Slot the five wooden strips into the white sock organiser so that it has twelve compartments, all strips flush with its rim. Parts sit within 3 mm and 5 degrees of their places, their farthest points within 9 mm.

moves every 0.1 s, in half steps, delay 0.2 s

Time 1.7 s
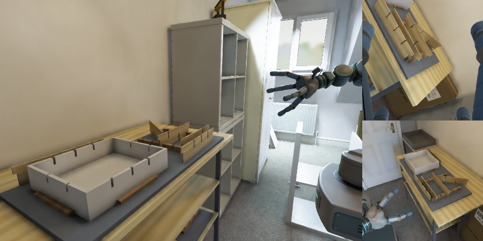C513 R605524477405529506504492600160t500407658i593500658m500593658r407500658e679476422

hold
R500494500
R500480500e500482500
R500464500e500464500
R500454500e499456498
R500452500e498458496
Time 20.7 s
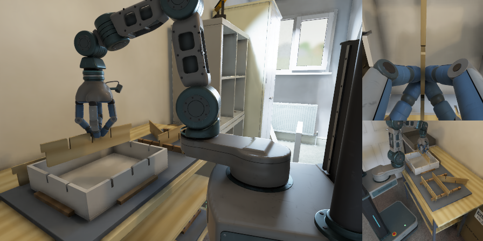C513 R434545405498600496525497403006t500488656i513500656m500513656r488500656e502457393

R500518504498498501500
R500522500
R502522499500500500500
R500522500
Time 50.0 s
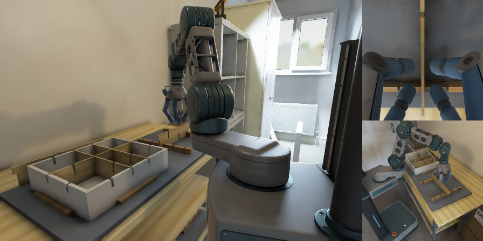C513 R495554491500600499475501597036t500473657i528500657m500528658r473500658e513462427

hold
hold
R501512497t500505500i496500501m500494500r506500500
R501526497
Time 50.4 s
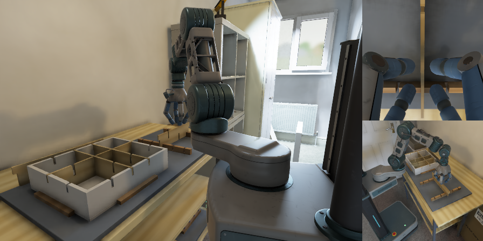C513 R495556492500600500475500597036t500473657i528500657m500528658r473500658e513462428

R500532500t500505500i495500500r506500500
R500532500t500505500i494500500m500494500r506500500
R500524500t500505500i494500500m500494500r506500500
R499516498t500505500i495500500m500494500r506500500
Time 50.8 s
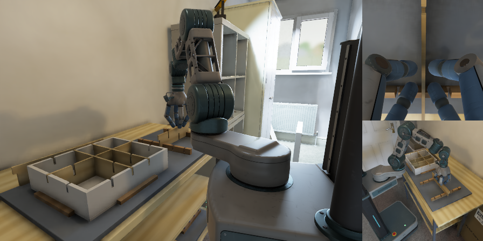C513 R495561491500600500475500597026t500477658i524500658m500523658r478500658e512463429

Rt500505500i494500500m500494500r506500500
R500502500t500505500i494500500m500494500r506500500
Rt500505500i494500500m500499500r501500500
Rt500505497i492500495m500491495r510500495
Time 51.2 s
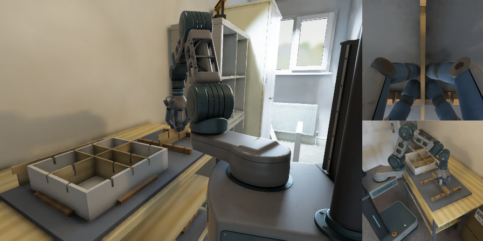C513 R495565491500600500475500597015t500483658i518500658m500517658r484500658e512464431

Rt500514491i478500486m500476485r524500485
Rt500522484i466500474m500464474r536500473
Rt500523484i464500473m500463472r537500471
hold
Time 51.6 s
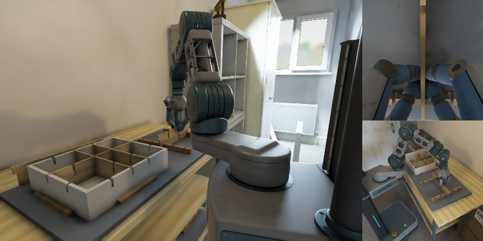C513 R495565491500600500475500597008t500487657i514500657m500514657r487500658e512464431

R500496500t500522486i466500474
R500482500
R500464500
R499444498
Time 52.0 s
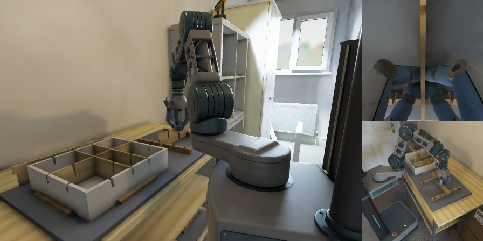C513 R495565491500600500475500597006t500488656i513500657m500513657r488500657e512464431

R499430498
R497416493
R489412481
R467432454499490498500
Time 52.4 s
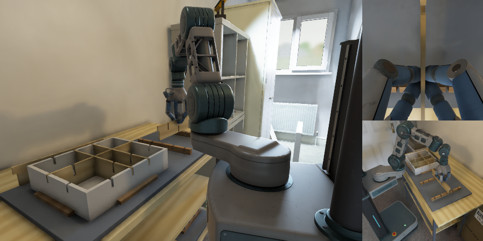C513 R495554491500600500475499597006t500488656i513500656m500513657r488500657e513462426

R449460429499478498500
R440484416498470501500
R440496411498466501500
R443500412498464501500
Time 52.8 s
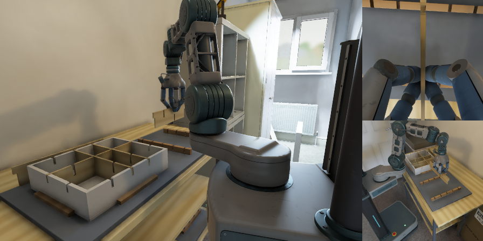C513 R489539482500600501467499595006t500488656i513500656m500513657r488500657e512458415

R440500411500460500500
R438500412499458498500
R439500414497456499500
R441500413498456501500
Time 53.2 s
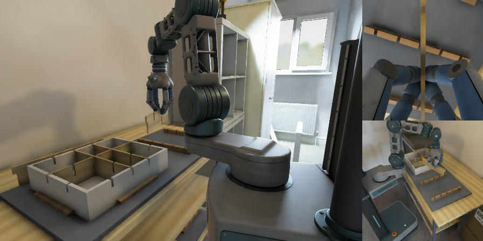C513 R477539465500600500446499584006t500488656i513500656m500513657r488500657e511456401

R441500413498454501500
R440498411500454500500
R438500412500454500500
R441500413498454501500
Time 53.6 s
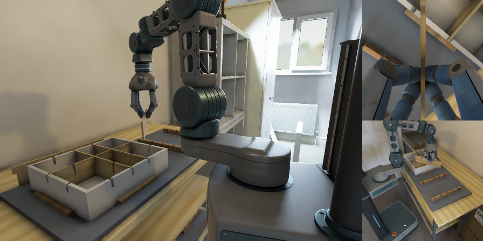C513 R464539446500600500422500562006t500488656i513500656m500513657r488500657e510456392

R441500413498454501500
R441498413498456501500
R438498412500458500500
R441500413501460502500
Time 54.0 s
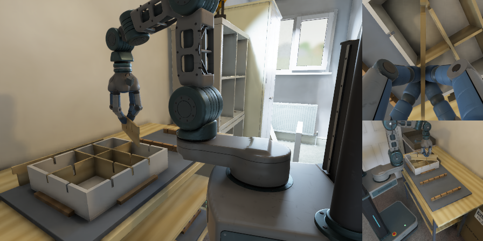C513 R450539424500600500404500527006t500488656i513500656m500513657r488500657e508456386

R441500413502462504500t500521487m499464472r536501472
R441500413503464505500
R441502413503468505500
R444508420503474505500
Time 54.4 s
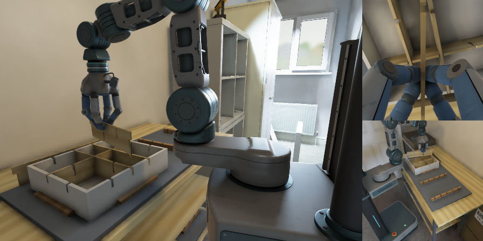C513 R436539405499600501400499496006t500488656i513500656m500513657r488500657e503456381

R452514432502482504500
R470522457501490502500
R485526478
R497518493
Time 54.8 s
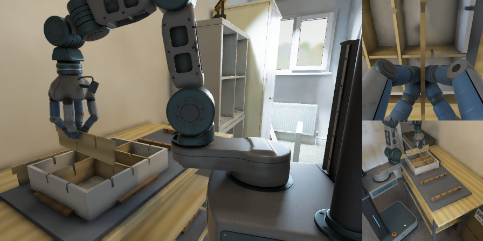C513 R424540387496600503403497476006t500488656i513500656m500513657r488500657e496456376

hold
hold
hold
Ri465501474m499464472r536501472
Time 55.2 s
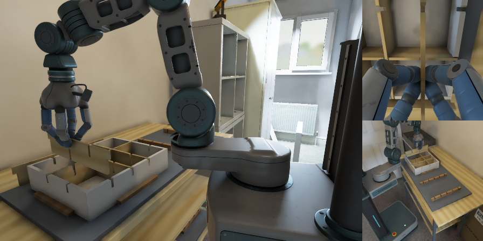C513 R422544384495600503403496475006t500488656i513500656m500513657r488500657e494457375

hold
R501502502
R501508502499500503500
R501514502i466501473m499464472r536501471
R503518501499500503500
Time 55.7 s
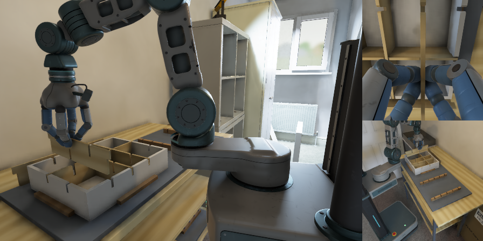C513 R422544385495600503403496475006t500488656i513500656m500513657r488500657e494457375

R502518499
R502518499501500502500
R502518499
R502520499502500504500
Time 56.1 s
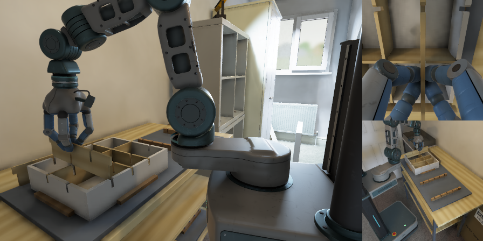C513 R423548385493600502403494475006t500488656i513500656m500513657r488500657e494457376

R502522499t500520487i466501474m499464472r536501472
R502522499501500502500
R502520499501500502500
R502518499
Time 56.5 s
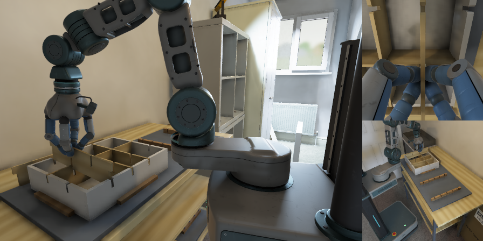C513 R423551385491600504404492475006t500488656i513500656m500513657r488500657e494457375

R504516498
R507514497
R507514497i466501474m499464472r536501472
R505516497497500495500i466501474m499464472r536501472
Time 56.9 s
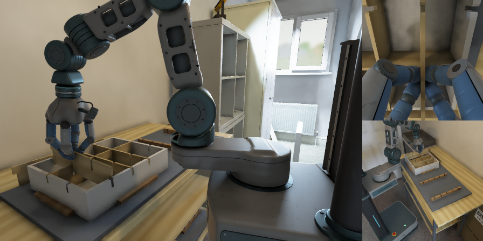C513 R423554385489599504404491475006t500488656i513500656m500513657r488500657e494457375

R504520498496500491500i466501474m499464472r536501472
R502522499496500491500i466501474m499464472r536501472
R502522499496500491500i466501474m499464472r536501472
R500518500496500491500i466501474m499464472r536501472
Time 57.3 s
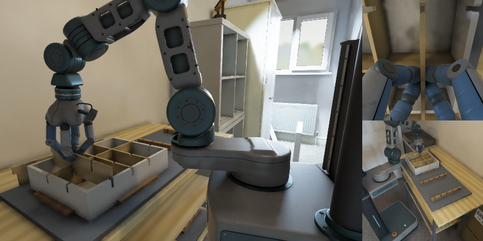C513 R423556385492600502403493475006t500488655i513500656m500513657r488500657e492457376

R499516503497500493500i466501474m499464472r536501472
Ri466501474m498464472r536501472
R500508500i466501474m498464472r536501472
Ri466501474m498464472r536501472
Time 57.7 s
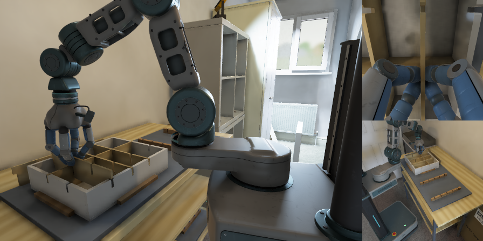C513 R422558385498600500403498475006t500488656i513500656m500513657r488500657e487459377

Rt499520488i466501474m498464471r536501471
Rt500510495i481501489m499480488r520501488
R501502502t500500499i501500500m500500501r500500501
R501498502t500498500i502500500m500502500r498500500
R500496500500500496500t500496500i504500500m500504500r496500500
R498488501t500491500i508500499m500509499r489500499
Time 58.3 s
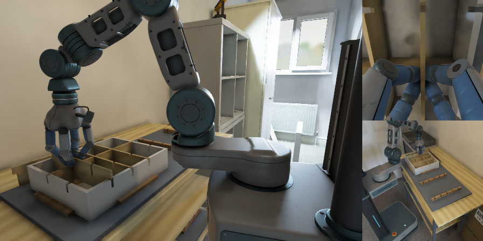C513 R422559385498600500403498475008t500487656i514500657m500514657r487500657e486459378

R498474501t500489501i510500500m500510499r488500499
R500466500500492500500t500492501i507500501r491500500
R500468500500480500500t500497501m500503500r497500500
R498478501500456500500
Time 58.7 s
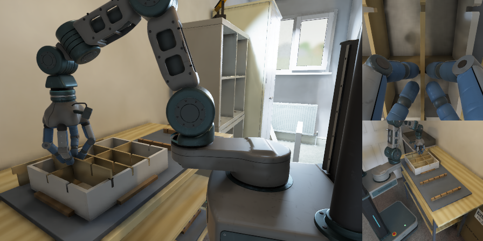C513 R422556385500600500403500475025t500478656i522500657m500522657r478500657e487459377

R500488500500426500500
R500500500500412500500
R500510500500416500500
R500518500500438500500
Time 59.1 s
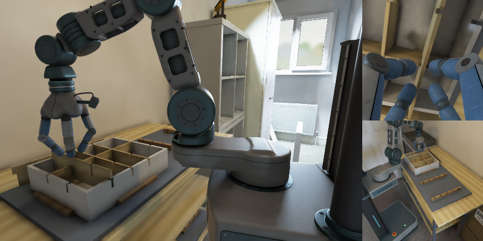C513 R422551385500600500412499452031t500475657i525500658m500525657r474500657e489458379

R500524500500472500500
R500526500500494500500
R500532500
R500532500r500500501
